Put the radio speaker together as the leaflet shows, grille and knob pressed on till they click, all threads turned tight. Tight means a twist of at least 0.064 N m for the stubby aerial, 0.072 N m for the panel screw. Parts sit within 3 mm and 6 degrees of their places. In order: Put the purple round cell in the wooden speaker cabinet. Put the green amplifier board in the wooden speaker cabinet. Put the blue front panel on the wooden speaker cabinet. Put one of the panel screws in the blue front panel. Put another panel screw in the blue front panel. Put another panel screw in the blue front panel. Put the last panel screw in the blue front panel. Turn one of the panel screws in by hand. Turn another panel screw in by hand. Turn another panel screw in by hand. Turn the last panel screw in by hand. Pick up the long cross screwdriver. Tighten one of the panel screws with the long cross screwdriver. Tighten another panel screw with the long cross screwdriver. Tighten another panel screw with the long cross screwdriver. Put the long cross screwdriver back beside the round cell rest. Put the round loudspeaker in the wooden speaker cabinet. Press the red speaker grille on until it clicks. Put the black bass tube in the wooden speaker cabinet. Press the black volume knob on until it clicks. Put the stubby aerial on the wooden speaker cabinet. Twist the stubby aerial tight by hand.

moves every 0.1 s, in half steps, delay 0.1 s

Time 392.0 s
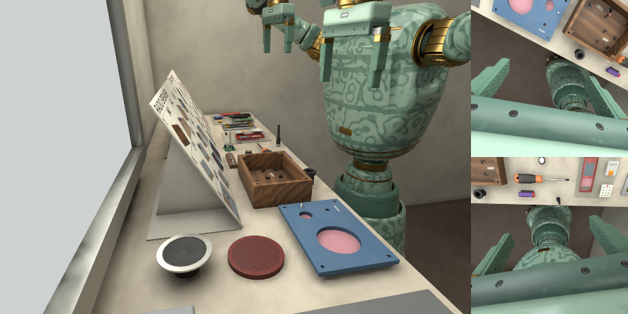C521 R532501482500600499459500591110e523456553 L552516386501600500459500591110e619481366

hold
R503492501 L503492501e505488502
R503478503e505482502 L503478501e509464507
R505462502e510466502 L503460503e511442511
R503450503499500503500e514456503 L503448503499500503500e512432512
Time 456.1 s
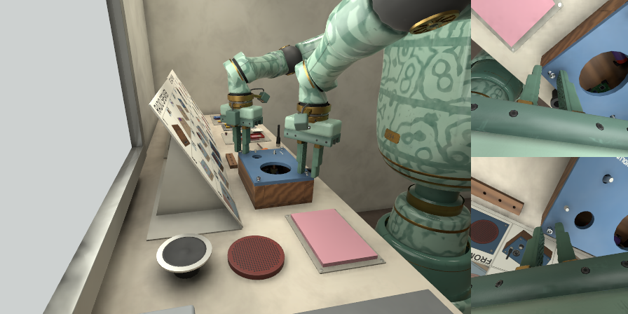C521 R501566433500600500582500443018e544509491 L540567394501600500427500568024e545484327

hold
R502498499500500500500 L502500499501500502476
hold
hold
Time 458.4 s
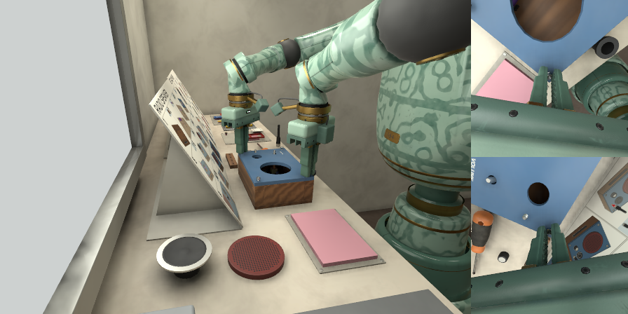C521 R502566433500600499428499431008e542503492 L540567394500600501582499558008e546491324

R500500500502610499500 L501500497498610501500
R500500500502612499500 L500500496498610501500
R500500500502612499500 L500500496498608501500
R500500500502610499500 L500502496498608501500
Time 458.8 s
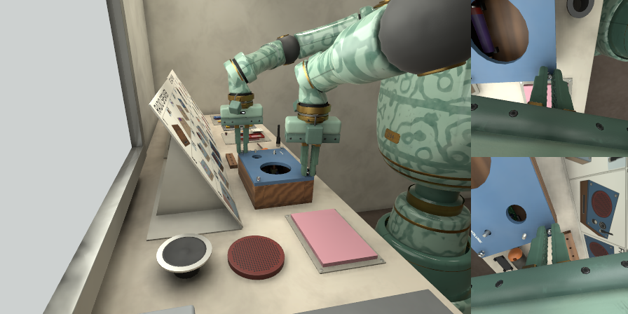C521 R502566433500600500401500517008e541499492 L541567394501600500595500469008e547494324

R500500500502610499500 L500502496498610501500
R500500500502610499500e494476496 L498500496498610501500
R500500500502610499500 L499500498498608501500e507520495
R500500500502610499500 L499500498498608501500
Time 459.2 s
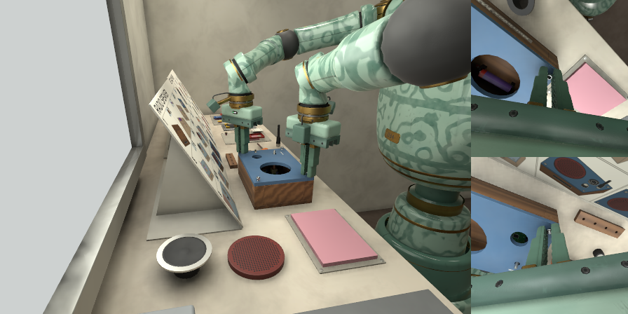C521 R502566433500600500446500584008e540495492 L541568394500600500542500409008e548498323

R500500500502610499500 L499500498500610500500
R500500500500610500500 L499500498500610500500
R498502501501610502500 L500500500498610501500
R499502503503610501500 L500500500498610501500
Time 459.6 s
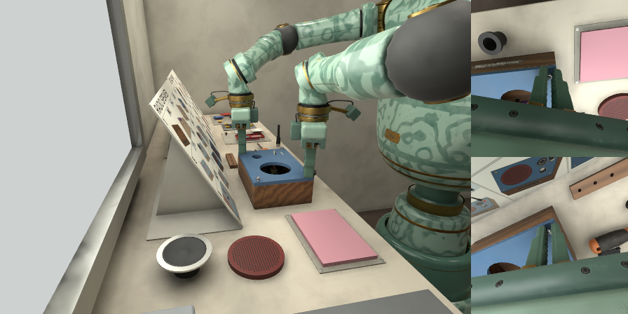C521 R502566432500600499515500599008e540492491 L541568393501600500472500404008e549500322

R499502503502612499500 L500500500500610500500
R499502503502610499500 L500500500500608500500
R501502502502610499500 L501500502500608500500
R501502502503586501500 L501500502500610500500
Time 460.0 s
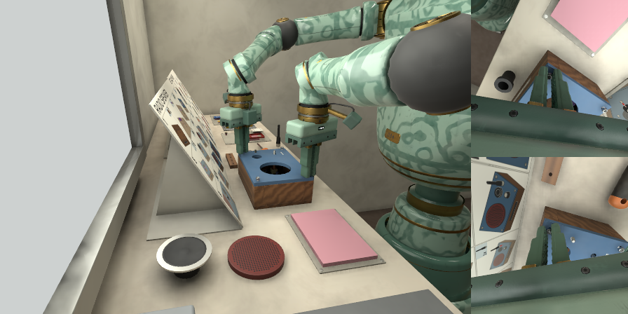C521 R502566432500600499583500555008e539488490 L540567393500600500410500456008e550503322

R502502504503542501500 L501500502500610500500
L501500502500584500500e506518500
L503500501500542500500
hold
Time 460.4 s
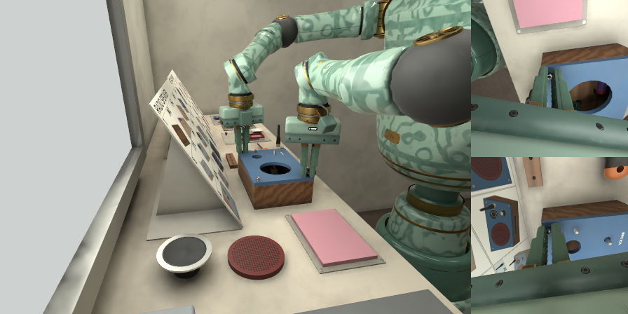C521 R501566432500600500596500528008e538486490 L540567393500600500403500523008e552507322

hold
R502502504500498500510 L503500501500498500510
hold
hold
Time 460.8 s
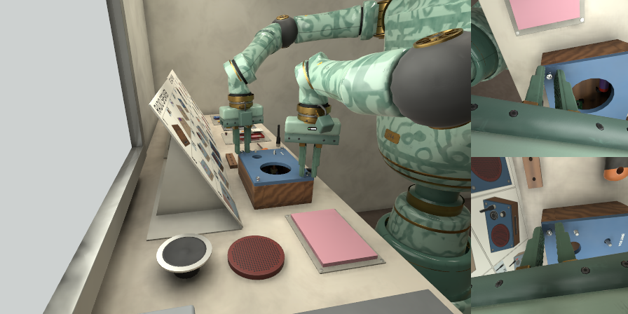C521 R501566433500600499596500529018e539487490 L540567393500600500403500524018e552507322

hold
R499498498500492500500 L500500500500492500500
R500498500500454500500 L500500500500454500500
R502498499500412500500 L500500500500412500500
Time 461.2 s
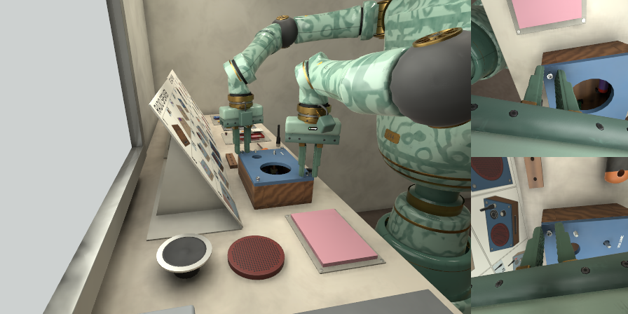C521 R501566433500600500594500535018e539487490 L540567393500600500401500517018e551507322

R502500499500394500500 L503500501500394500500
R500498500498390501500 L501500502500390500500
R500498500498390501500 L500500500500390500500
R500500500500390500500 L500500500501390502500
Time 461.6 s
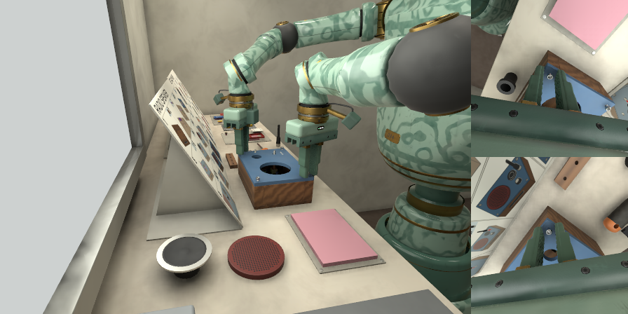C521 R502566433500600500541500591018e539491491 L541567393500600500418500442018e550503322

R500500500500390500500e502512499 L500500500501390502500
R500500500498390501500 L500500500500390500500
R500498500498390501500 L500500500502390499500
R500498500500390500500 L500500500502388499500
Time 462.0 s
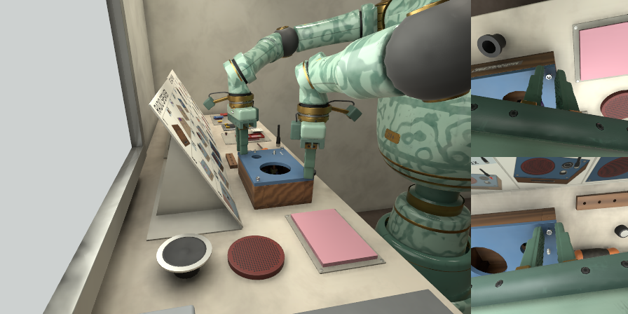C521 R501566433500600500451500587018e540495492 L541568393500600500498500400018e549499322

R502500499500390500500 L500500500500388500500
R502498499498390501500 L503500501500390500500e497492503
R501498502498390501500 L501498502500390500500
R500498500501390502500 L502498499500390500500
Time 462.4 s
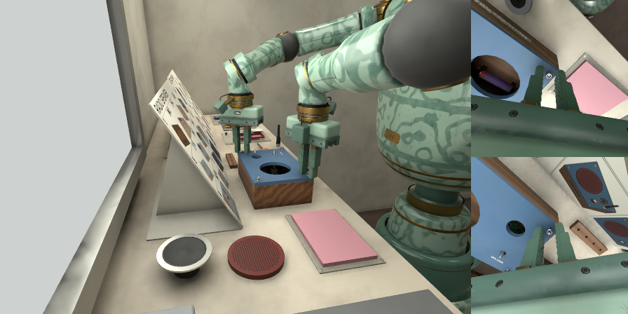C521 R501566433500600500403500522018e541499492 L540567393501600500573500431018e548497323

R502500499500390500500 L500500500500390500500
R501498497500390500500 L500500500500390500500
R500500500498390501500 L500498500502390499500
R500500500498390501500 L502498499502390499500
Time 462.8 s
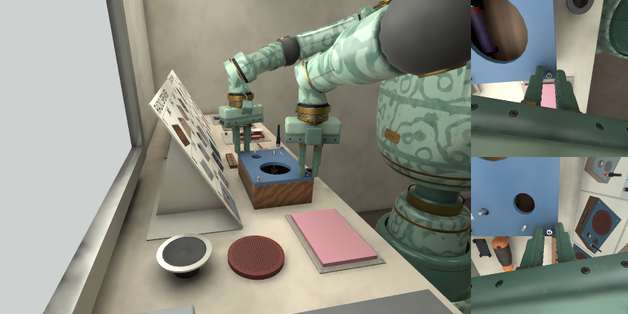C521 R502566432500600500412500452018e542501492 L540567393501600500600499497018e547494324

R500498500498390501500 L502498499500390500500
R502498499498390501500 L501500502500390500500
R502500499501390502500 L500500500500390500500
R500500500501390502500 L502498499500390500500
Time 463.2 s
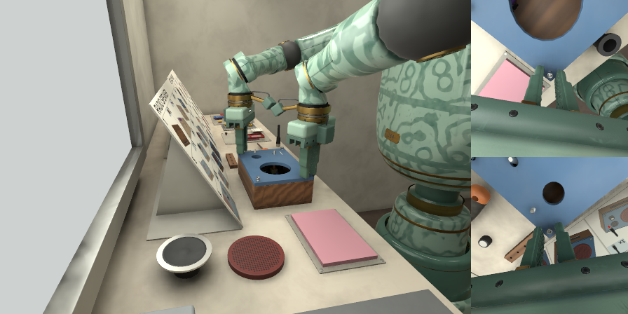C521 R502566433500600500486500401018e543505492 L540568393500600500562500578018e546490324

R500498500498388501500 L502498499500390500500
R501498502498390501500 L501498502502390499500e498492501
R501498502498390501500 L500498500503390501500
R502500499500398500500e501504497 L500498500501398502500
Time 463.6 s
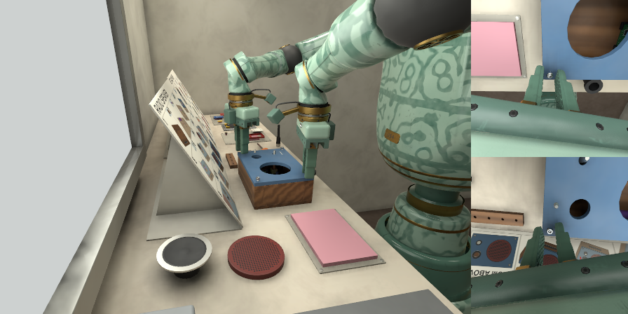C521 R502566433500600500556500417018e544508492 L540567393500600500494500600018e546487325

R502500499500436500500 L502500499500436500500
R500498500500476500500 L502500499
L500500500500496500500
hold
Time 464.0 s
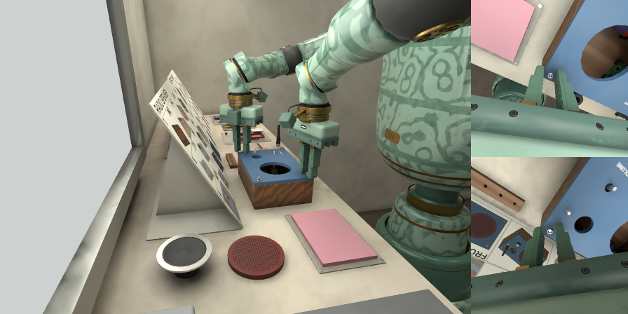C521 R501566433500600500584500445018e544508491 L540567393500600500456500590018e545486326

hold
R502500499500502500482 L502498499500500500482
hold
hold
hold
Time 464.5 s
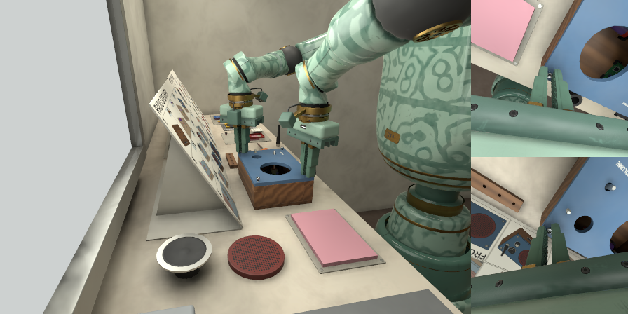C521 R502566432500600500583500444008e544508491 L540567393500600500456500590008e545486326

R499500503501508502500 L502500499500508500500
R499500503501546502500 L502500499500546500500
R499500503500586500500 L502500499500588500500
R501500502502606499500 L502500499498608501500
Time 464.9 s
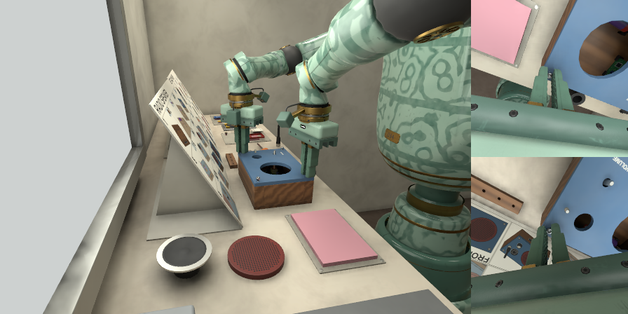C521 R502566432500600499568500427008e544507492 L540567393500600500479500598008e546487325

R501500502502612499500 L502500499497610499500
R501500502502612499500 L502500499497610499500
R501500502502610499500 L502500499498610501500
R501500502502610499500 L502500499498610501500
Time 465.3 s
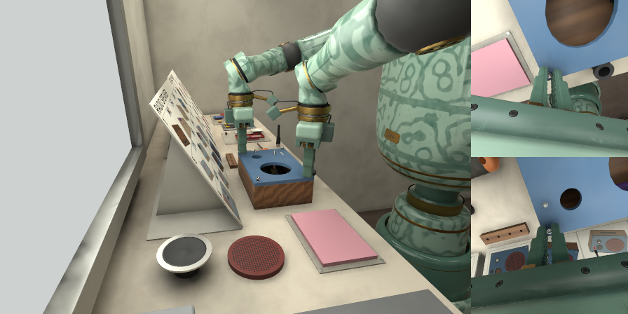C521 R502566432500600499502499400008e543505492 L540567393500600500549500587008e546489324

R500500500502610499500 L502500499498610501500e505520496
R500500500502610499500 L502500499498610501500
R500500500502610499500 L502500499498610501500
R500500500502610499500 L502500499497610499500
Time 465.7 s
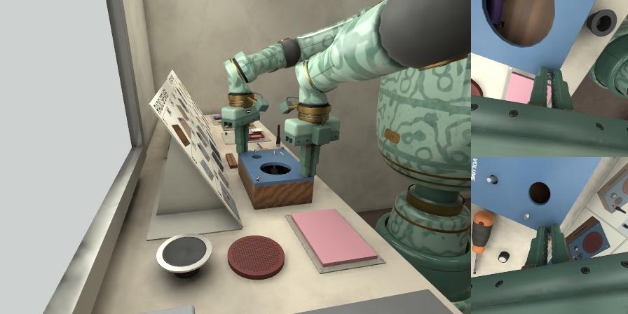C521 R502566433500600500428500431008e542502492 L540567393500600500597500523008e547493323

R500500500502610499500 L502500499497610499500
R500500500502610499500 L502500499500610500500
R500500500502610499500 L502500499500610500500
R500500500502610499500 L502500499498610501500
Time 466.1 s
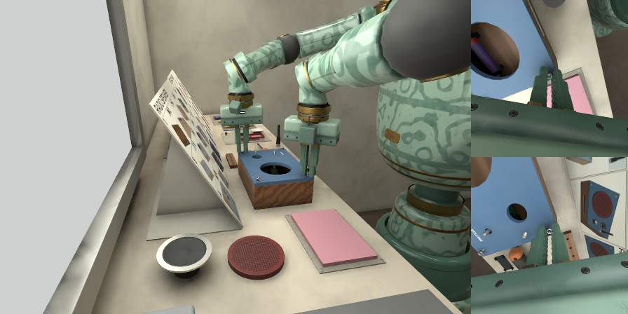C521 R502566433500600500400500506008e541499492 L540567393500600500583500444008e548496323

R500500500502612499500 L501500497498612501500
R500500500503610501500 L501500497498610501500e506520498
R500500500503610501500 L501500497498610501500
R500500500502610499500 L502500499497610499500
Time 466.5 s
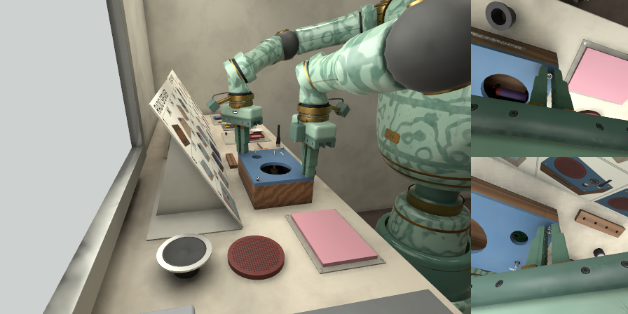C521 R502566433501600500438500578008e540496492 L540567393500600500514500401008e549499322

R500500500500610500500 L502500499497610499500
R500500500503610501500e496476495 L502500499498610501500
R500500500503610501500 L502500499498610501500
R501500502502610499500 L501500497497610499500
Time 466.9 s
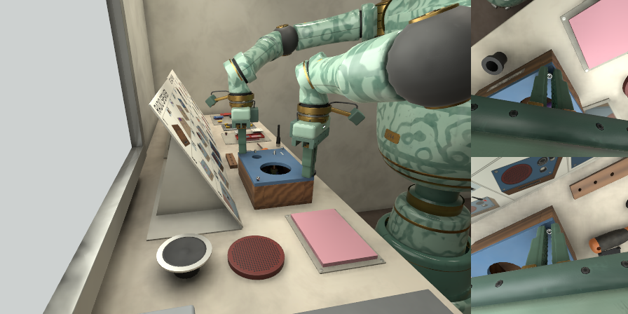C521 R502566432500600500526500597008e539491491 L540567393499600500429500430008e550503322

R501500502502610499500 L502500499497610499500
R501502502502610499500 L502500499500610500500
R501502502503604501500 L502500499500604500500e509520496
R501502502503564501500 L501500497498564501500
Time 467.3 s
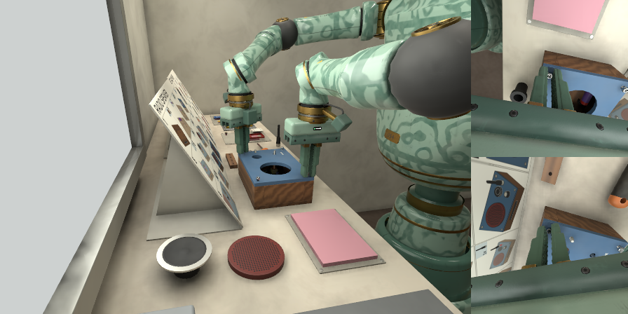C521 R502566432501600499583500555008e539488490 L540567393500600500400500495008e551505322

R501502502502522499500 L501500497500522500500
L502500499500504500500
hold
R502502504500498500510 L502500499498500501510
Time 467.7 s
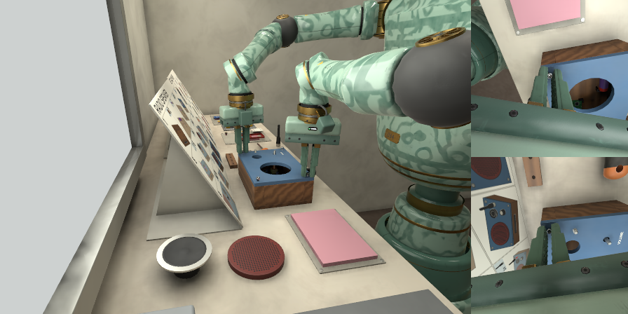C521 R502566432500600499596500529008e538486490 L540567393500600501403500524008e552507321

hold
L502500499500498500500
R501498497
R501498497500492500500 L502500499500492500500
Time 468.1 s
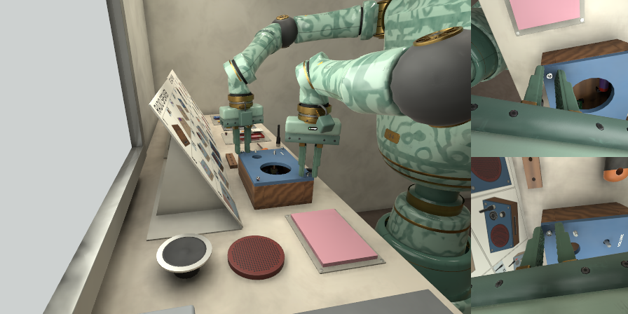C521 R502566433500600499596500529018e539486490 L540567393500600500403500524018e552507322

R500498500500454500500 L500500500500454500500
R500498500500412500500 L500500500500412500500
R500498500498394501500 L500500500502394499500
R500498500498390501500 L501498502502390499500
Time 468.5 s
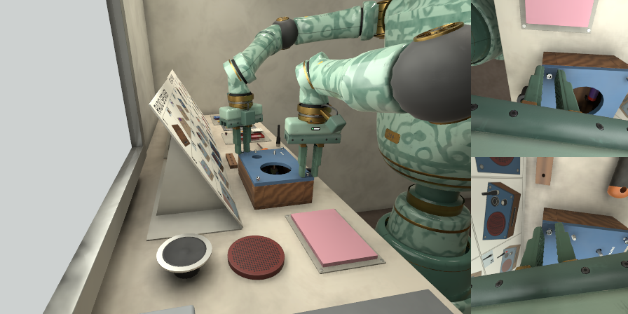C521 R502566432501600500580500559018e539488490 L540567393500600500401500490018e551505322

R502500499498390501500 L501498502500388500500
R500500500498390501500 L500498500500390500500
R500498500498390501500 L500500500500390500500
R502498499500390500500 L500498500501390502500
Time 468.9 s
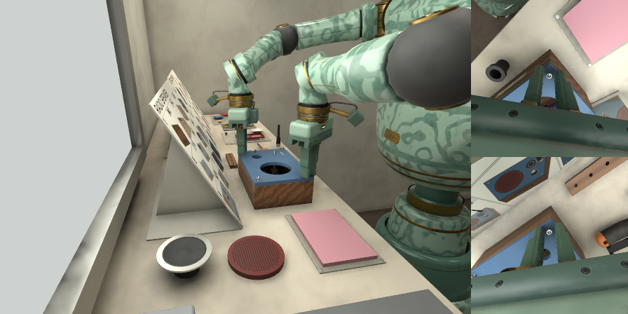C521 R501566433501600500500500600018e540494492 L540567393500600500449500414018e549501322

R500500500501390502500e502510499 L500498500501390502500
R500500500498390501500 L501498502502390499500
R500498500498390501500 L503500501502390499500
R500498500498390501500 L503498501500390500500
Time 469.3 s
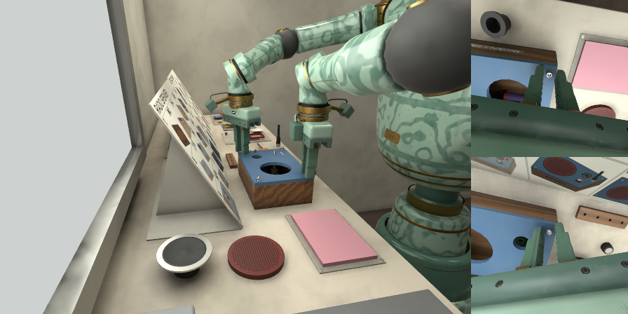C521 R501566432501600500426501568018e541497492 L540567393500600500529500404018e548497323

R502500499500390500500 L500498500500390500500e497490503
R502500499501390502500 L500498500500390500500
R502498499499390503500 L500498500502390499500
R500498500498390501500 L500500500502390499500
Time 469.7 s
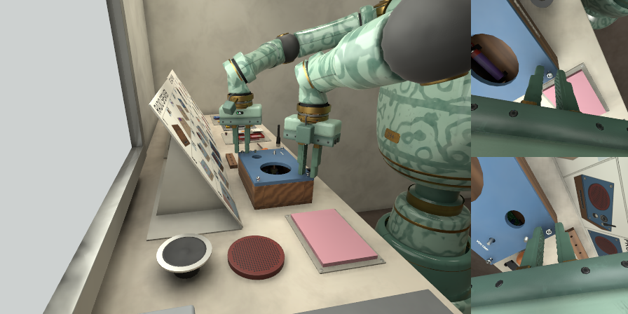C521 R502566432500600500400500491018e541500492 L540567393500600500590500457018e548495323

R500500500500390500500 L502500499500390500500
R500500500500390500500 L503498501500390500500
R500498500498390501500 L501498502500390500500
R502498499498390501500 L501498502502390499500
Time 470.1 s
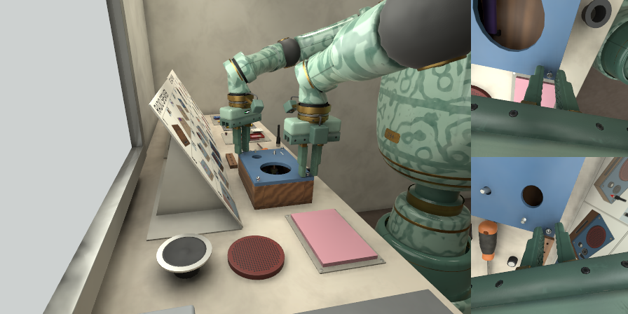C521 R501566432500600500439500421018e542504492 L540567393500600500593500537018e546491324

R501498502498390501500 L500498500502390499500
R500500500498390501500 L502498499500390500500
R500500500501390502500 L500498500500390500500
R502500499501390502500 L501500502502390499500
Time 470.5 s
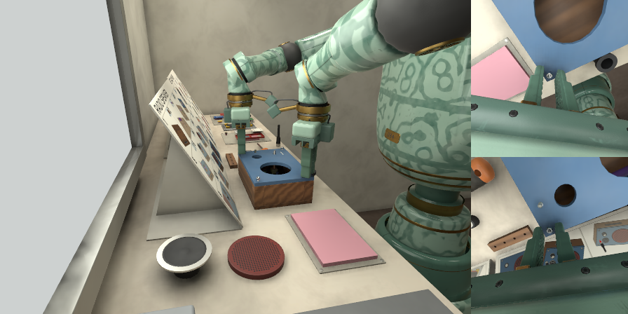C521 R501566432500600500518500402018e543507491 L540567393500600500535500594018e546487325

R502498499498390501500 L500500500502390499500e498492501
R500498500498398501500 L502498499500396500500
R500498500500436500500 L502498499500436500500
R500498500500476500500 L501498502501478502500
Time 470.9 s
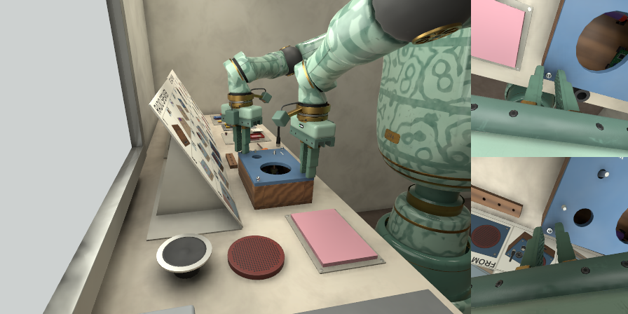C521 R501566432500600500581500441018e544509491 L540567393500600500460500592018e545485326

hold
L502500499500500500500
R502500499500502500482 L502500499500500500482
hold
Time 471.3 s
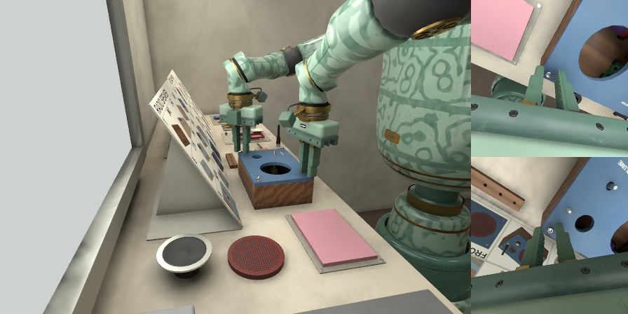C521 R501566432500600500584500445018e544509491 L540567393500600500456500590018e545485326

hold
hold
R500498500500508500500 L500498500500508500500
R500500500500546500500 L500498500500546500500
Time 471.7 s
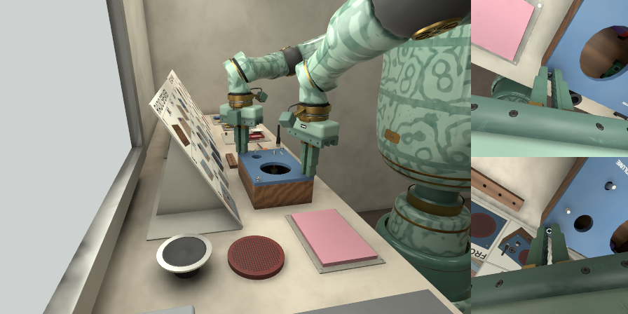C521 R502566432500600500583500444007e544509491 L540567393500600500457500590008e545485326

R501500502500586500500 L500498500498588501500
R501500502502606499500 L500498500498606501500
R500500500502610499500 L500498500498610501500
R502500499502610499500 L500498500498610501500
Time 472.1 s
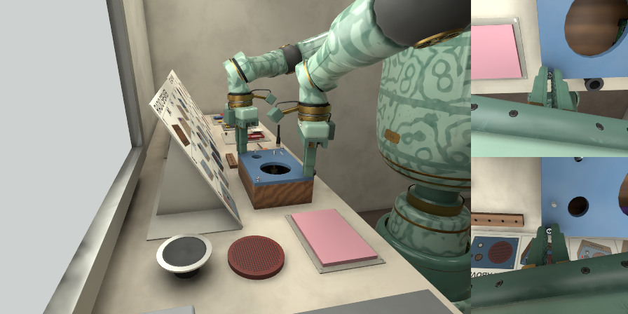C521 R501566432500600500533500406007e544508491 L540567393500600500519500598008e546487325

R502500499500610500500 L500498500498610501500
R502500499500610500500e494480502 L500498500498610501500e505520496
R502500499502610499500 L500498500498610501500
R502500499502610499500 L500498500498610501500
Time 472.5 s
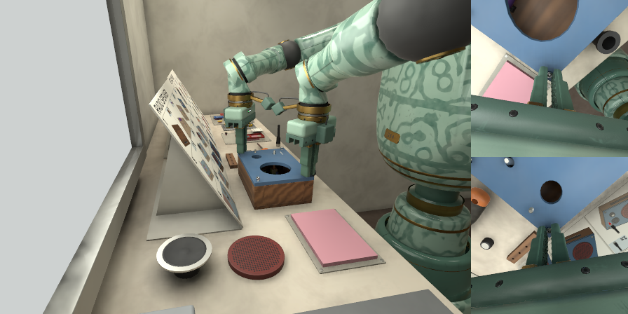C521 R501566433500600500452500412007e543504492 L540567393500600500586500552008e546491324

R502500499502610499500 L500498500498610501500
R501500497500610500500 L500498500498610501500
R501500497500610500500 L500498500498610501500
R501500497500610500500 L500498500500610500500
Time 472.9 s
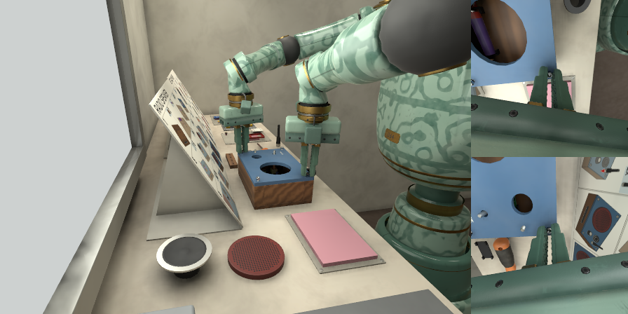C521 R501566433500600500403500476007e542501492 L540567393500600500596500472008e547494324

R501500497500610500500 L500498500500610500500
R501500497500610500500 L500500500498610501500
R501500497499610498500 L500498500498610501500
R499500498499610498500 L500498500500610500500
